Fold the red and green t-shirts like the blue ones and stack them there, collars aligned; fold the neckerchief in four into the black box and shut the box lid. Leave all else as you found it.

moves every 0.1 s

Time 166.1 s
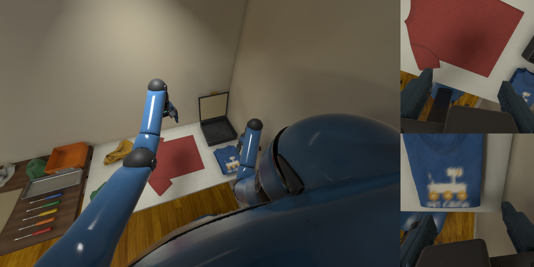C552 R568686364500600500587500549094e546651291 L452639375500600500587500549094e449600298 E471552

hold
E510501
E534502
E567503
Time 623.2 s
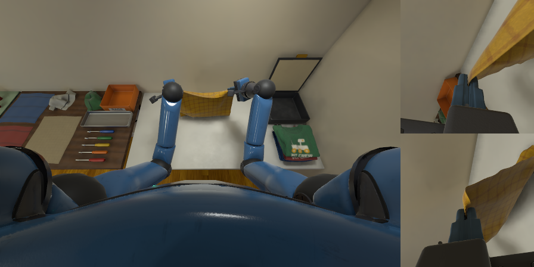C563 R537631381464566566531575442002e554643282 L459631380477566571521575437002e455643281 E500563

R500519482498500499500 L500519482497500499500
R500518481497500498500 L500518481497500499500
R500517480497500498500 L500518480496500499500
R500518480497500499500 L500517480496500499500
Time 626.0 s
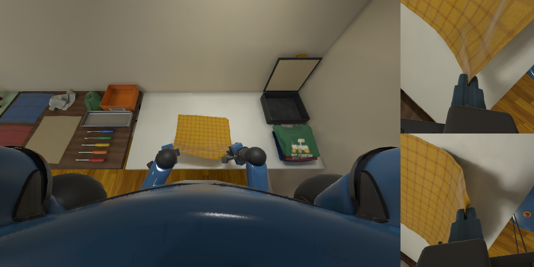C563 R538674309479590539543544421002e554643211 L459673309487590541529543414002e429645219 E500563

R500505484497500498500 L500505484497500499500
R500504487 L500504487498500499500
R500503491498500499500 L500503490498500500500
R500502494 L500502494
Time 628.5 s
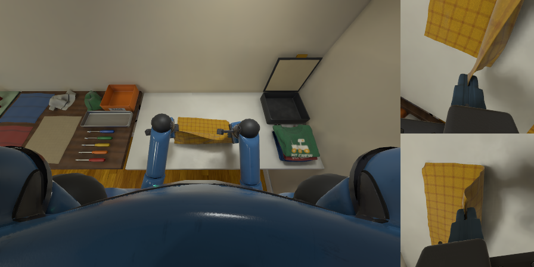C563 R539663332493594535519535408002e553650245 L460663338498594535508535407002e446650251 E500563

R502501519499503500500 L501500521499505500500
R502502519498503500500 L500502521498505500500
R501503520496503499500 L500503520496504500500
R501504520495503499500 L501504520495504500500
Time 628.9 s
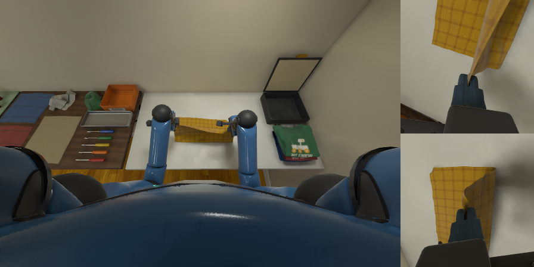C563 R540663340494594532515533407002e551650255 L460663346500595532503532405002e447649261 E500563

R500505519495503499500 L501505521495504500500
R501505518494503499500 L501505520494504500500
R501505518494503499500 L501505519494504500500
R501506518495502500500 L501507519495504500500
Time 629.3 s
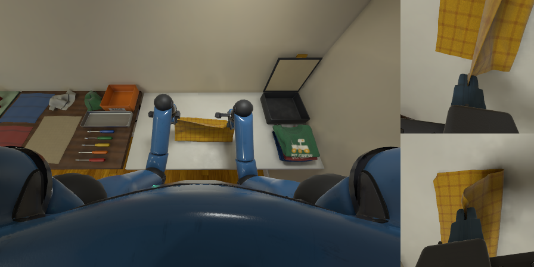C563 R540666349498597523511523403002e550648266 L461666356502597522496522403002e449646273 E500563

R501508517495502500500 L500509519495504501500
R501510517494502499500 L500510518494503501500
R501512517494502499500 L501511517494503500500
R500513516494503500500 L501513517494503500500
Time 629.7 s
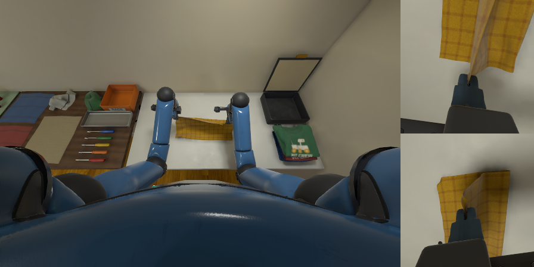C563 R540671357499599514508514401002e549645276 L461671364502599513491514401002e450642283 E500563

R500514515494502500500 L501514516494503501500
R501514513494502499500 L501513514494503501500
R501513512494502499500 L500513513494503501500
R501513510494501500500 L500514511494503501500
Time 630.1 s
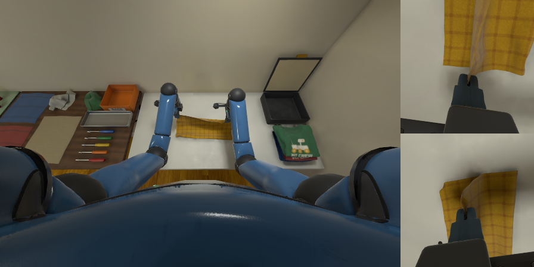C563 R540677363500600504505504400002e548642284 L461677371501600503486503401002e451638292 E500563

R500514509494501500500 L500515510494502501500
R500516509494502500500 L501515509494502501500
R500516509493502500500 L501516509494502501500
R501516508493501500500 L501517509494502501500
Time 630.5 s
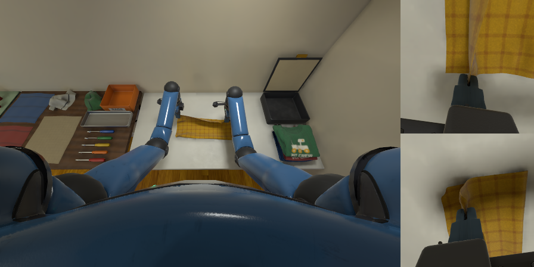C563 R541684367500600494502494400002e548638292 L462684375499600494483494402002e452632300 E500563

R501516507494501500500 L500516508494502501500
R500515506495501500500 L500514506494502501500
R500512505495501500500 L500511505495501501500
R500508503497501500500 L500508504497501501500
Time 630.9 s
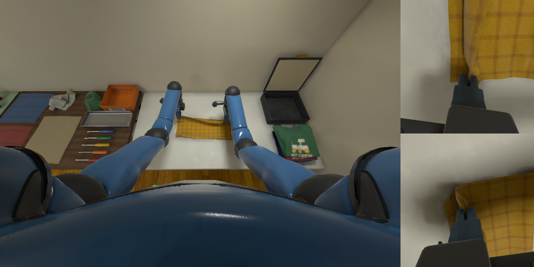C563 R541691370500599484501484401002e548633299 L462691378498599484480484403002e453625308 E500563

R500504502498500500500 L500505502
R500502501499500500500
L500500500499500500500
hold
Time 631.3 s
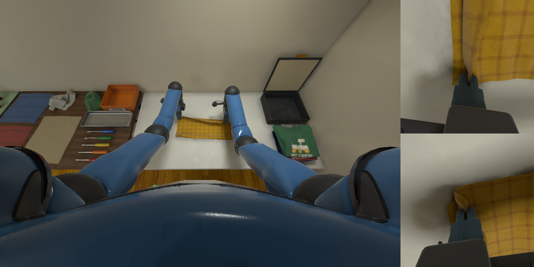C563 R541693371500598483501483402002e548631301 L462693379497598483480483404002e453623311 E500563

hold
hold
hold
L500499499
hold
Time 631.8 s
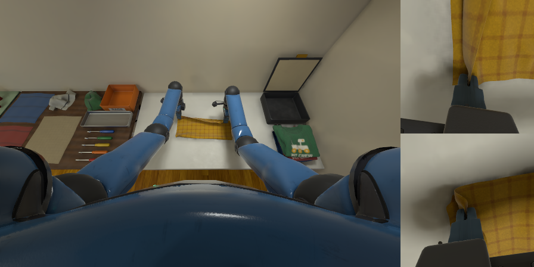C563 R541693371500598483501483402002e548632301 L462693379497598482480482404002e453623311 E500563

R500500498 L500500498 B501500500
R501500496 L500500496 B503500500
R501500493 L501500494 B506500500
R500500491 L501500492 B510500501
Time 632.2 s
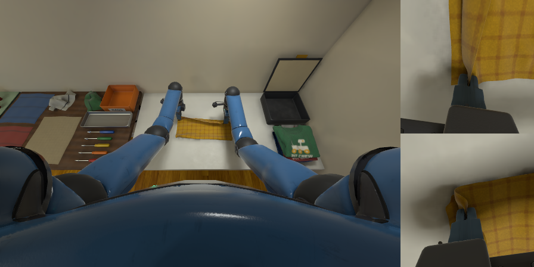C563 R541692369500599483501483401002e548633300 L462692377497598483480482404002e453624309 E500563

R500501489 L500500489 B512500501
R501500488 L500501487 B513500500
R501500486 L501501487 B513500500
R501500485 L501499487 B513500501
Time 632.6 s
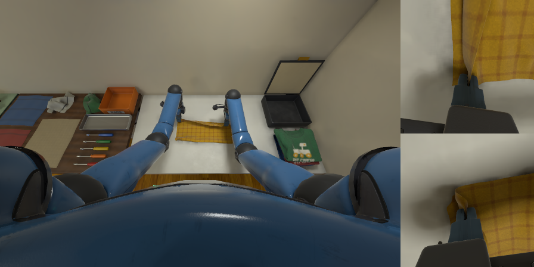C563 R541692363500599483501483401002e548637294 L462693372497598483480482404002e453630303 E500563

R500500486 L501499487 B513500501
R500500489 L501500488500501500500 B511500500
R500500492 L500500492 B509500500
R500500494 L500500494 B506500501
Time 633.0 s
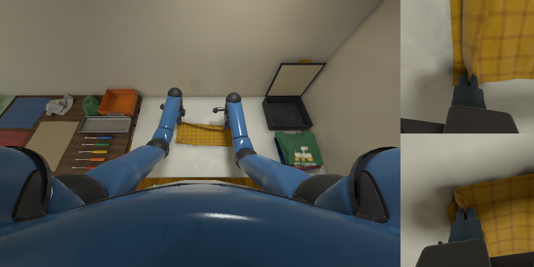C563 R541693358500598483501483402002e548639289 L462693367497598483479482404002e452633298 E500563

R500499497 L500499497
hold
hold
hold
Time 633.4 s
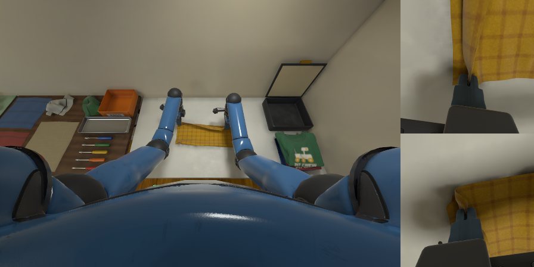C563 R541693358500598483501483402002e549640289 L462693367497598483479482404002e452634298 E500563

hold
R500500500
hold
hold
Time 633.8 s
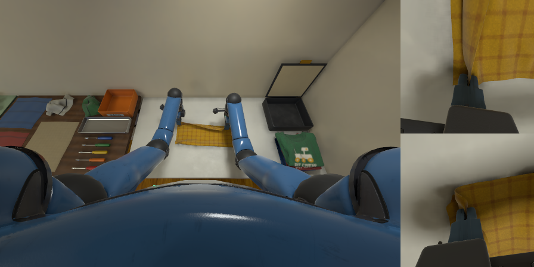C563 R541693358500598483501483402002e549640288 L462693367497598483479482404002e452634297 E500563

R500497497502500500500 L500496497502500500500
R500493494504499500500 L500492495504499499500
R500489489507498500500 L499487490507498498500
R501485484510498500500 L499482486509498498500
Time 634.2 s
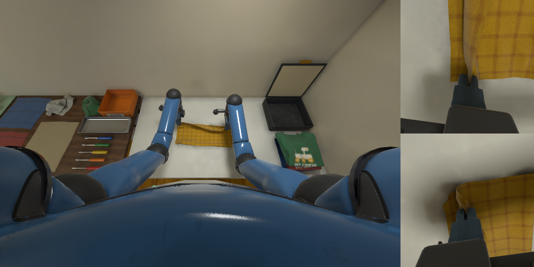C563 R541690355500599489502489401002e549642283 L462689364499599489481489403002e451637292 E500563

R501481480512497501500 L499479482511497498500
R500479478513497501500 L499476480513497498500
R500479477513497501500 L499475479513497498500
R501480477513496501500 L500476479513496498500
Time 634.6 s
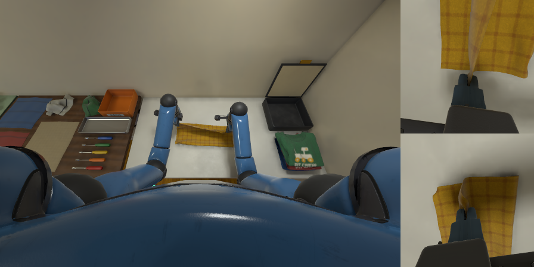C563 R542681346499600509506509401002e550648266 L462679356502600508485508402002e449645276 E500563

R501482478511496500500 L500479480511496498500
R500484479509497500500 L499482480509497498500
R500487479507497501500 L499485479508497499500
R500489479506497501500 L500487478507497500500
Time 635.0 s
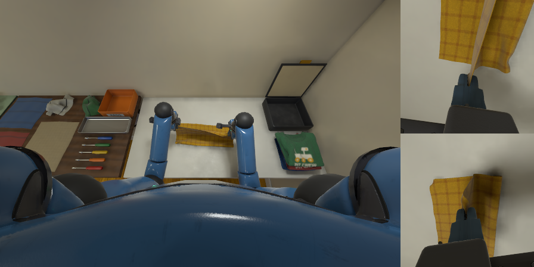C563 R542674337497597524512524404002e552650251 L462671347503597524490524403002e447649262 E500563

R500489478505497501500 L500487476506496500500
R500489477505497500500 L500488474506496500500
R501490477505496500500 L500489473506497500500
R500491477504496501500 L500489474505497499500
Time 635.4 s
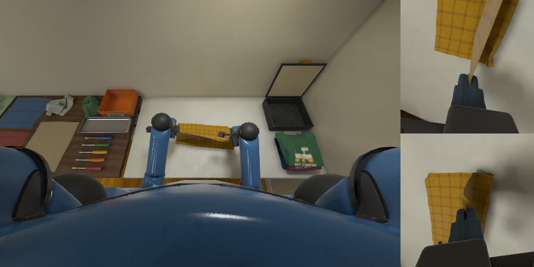C563 R542669327495595531516532407002e553650238 L462665336501594533495533406002e445650249 E500563

R500492479503497501500 L499490477504497499500
R500493483502498501500 L499493481503497500500
R500495489502498500500 L500495486502498500500
R500497494 L500497492502499500500
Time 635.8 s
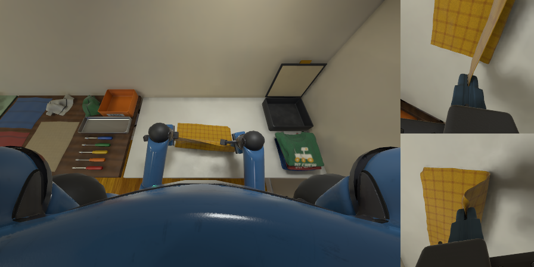C563 R542666319492593535520536409002e554649229 L461662327501593538500538407002e443650240 E500563

R500500499500500500500 L500499499501500500500
R500501503 L500501504499501500500
R500502509499501500500 L500503510498501500500
R500503513498501500500 L500503515498501500500
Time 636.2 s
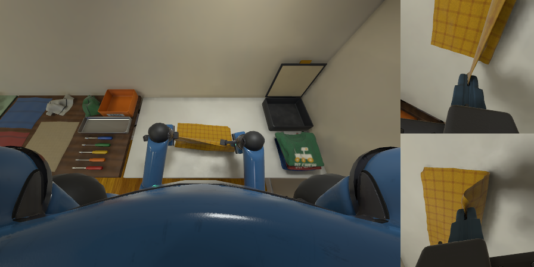C563 R542666321493594534519535408002e554649230 L461662329501593537499537407002e443650241 E500563

R500504516498502500500 L500504518497501500500
R500505518498502499500 L500505520497502500500
R500505519498502499500 L501506521497502500500
R500505518497502500500 L501507521496502500500
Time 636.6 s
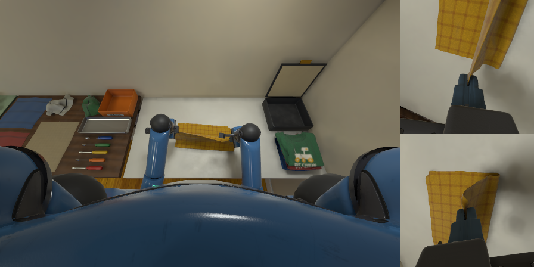C563 R542668328494595531517532407002e553650239 L462664337502594533496533406002e446650251 E500563

R500506517497503500500 L500507520496503500500
R500507517497503499500 L500507518496503500500
R500508516497502499500 L500509517495502501500
R500509515496502499500 L500511517494502501500
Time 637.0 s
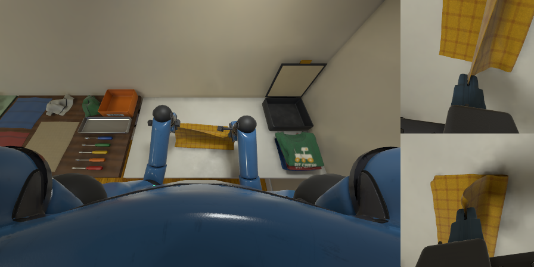C563 R542672336496596526513527405002e552650249 L462668346503597526493526404002e447649261 E500563

R500511515495503499500 L500513517494503501500
R500513515494503500500 L500515517494503501500
R500514515494503500500 L500516517493503501500
R500515514493503499500 L500516516492503501500
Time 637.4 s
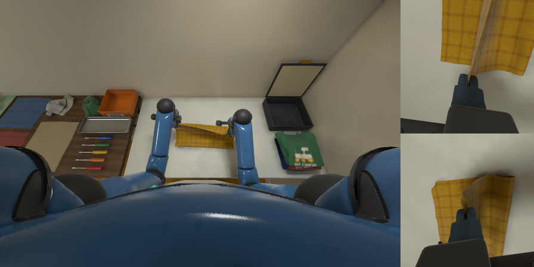C563 R542677342498598518509518402002e551649258 L462675353502599515488515402002e449647271 E500563

R500514512493503499500 L500516513492503501500
R500513510493503500500 L500515511492503501500
R500512508493502500500 L501514509492503501500
R500512506493502500500 L501514507491502501500
